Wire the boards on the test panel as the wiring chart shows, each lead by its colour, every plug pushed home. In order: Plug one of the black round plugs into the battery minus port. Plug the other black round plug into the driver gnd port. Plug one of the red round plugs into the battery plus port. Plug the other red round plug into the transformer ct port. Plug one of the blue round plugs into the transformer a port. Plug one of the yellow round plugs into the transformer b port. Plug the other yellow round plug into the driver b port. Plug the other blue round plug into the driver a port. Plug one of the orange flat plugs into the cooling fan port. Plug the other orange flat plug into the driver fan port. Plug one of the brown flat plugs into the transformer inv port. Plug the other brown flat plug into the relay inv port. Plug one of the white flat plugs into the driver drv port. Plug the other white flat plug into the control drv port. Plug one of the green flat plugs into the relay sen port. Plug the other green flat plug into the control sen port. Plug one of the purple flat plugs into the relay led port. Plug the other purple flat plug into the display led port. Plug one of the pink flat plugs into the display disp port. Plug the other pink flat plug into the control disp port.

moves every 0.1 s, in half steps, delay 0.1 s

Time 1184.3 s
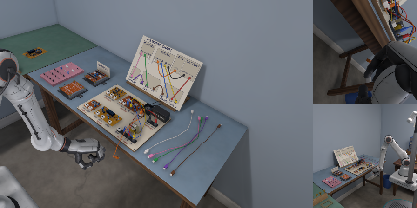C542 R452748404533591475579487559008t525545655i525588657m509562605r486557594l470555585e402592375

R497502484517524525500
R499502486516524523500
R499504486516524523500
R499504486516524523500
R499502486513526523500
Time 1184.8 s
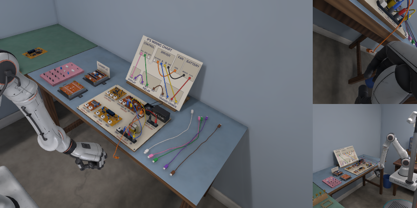C542 R450750401507599486592499538008t525545655i525588657m509562605r486557594l470555585e407588367

R500502487513526523500
R500504487513526523500
R501506486513526523500
R503506487513528523500
R504506486513528523500
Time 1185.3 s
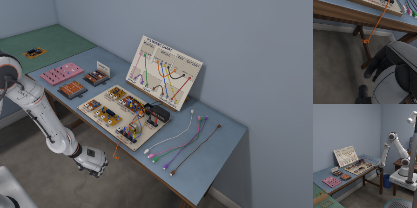C542 R448752399484599501598516515008t525545655i525588657m509562605r486557594l470555585e412585361

R507506489512528521500
R508506491512526521500
R508506494512526521500
R511506494512528521500
R510506497514528520500
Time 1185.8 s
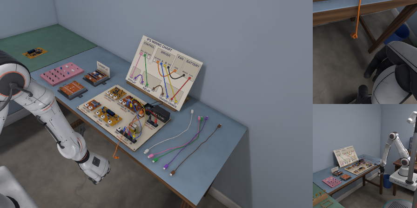C542 R449753398466592519593536493008t525545655i525588657m509562605r486557594l470555585e418586357

R512506498514528520500
R512504498512528521500
R512504498512528521500
R510504500512526521500
R510502500512526521500
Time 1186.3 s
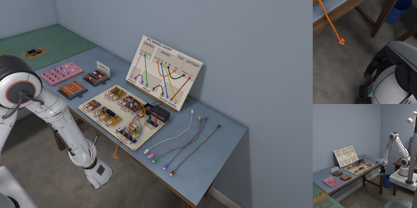C542 R452755399457581540580555475008t525545655i525588657m509562605r486557594l470555585e426588354

R510502500512526524500
R511502501512528524500
R511502501512526524500
R508504501512526524500
R511502501513526523500
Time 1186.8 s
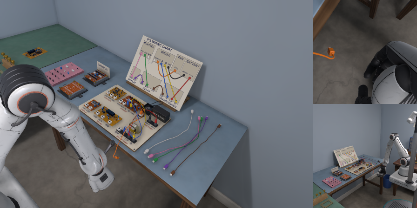C542 R454755401453565560557574465008t525545655i525588657m509562605r486557594l470555585e435591351

R510502502513524523500
R511502501512524524500
R510502502511526527500
R510500502511524527500
R511500504513524526500
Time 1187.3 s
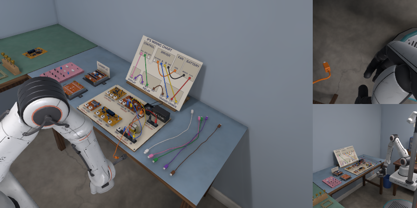C542 R458755403457546578530588464008t525545655i525588657m509562605r486557594l470555585e444597348

R511502504513524526500
R511502504511522527500
R510500502511522527500
R510500502511522527500
R508502504513522528500
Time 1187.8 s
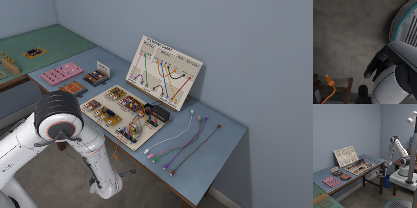C542 R461754405467527590499596471008t525545655i525588657m509562605r486557594l470555585e453604345

R511500504513520528500
R511500504513520528500
R511500504513520528500
R508502504513518528500
R509500505512518531500
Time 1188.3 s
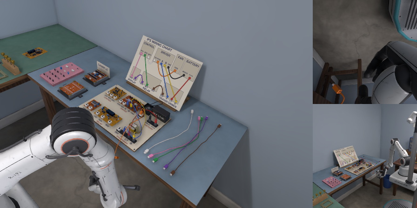C542 R465753407481509598468594485008t525545655i525588657m509562605r486557594l470555585e461613341

R509500505512518531500
R509500505514516530500
R509500505514516530500
R511500504512516531500
R511500504512514531500
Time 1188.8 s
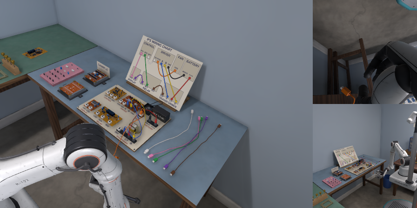C542 R469753409497494600441581503008t525545655i525588657m509562605r486557594l470555585e468624339

R509500505512514531500
R509500505512514531500
R509500505514512533500
R512500506514512533500
R511500507514510533500
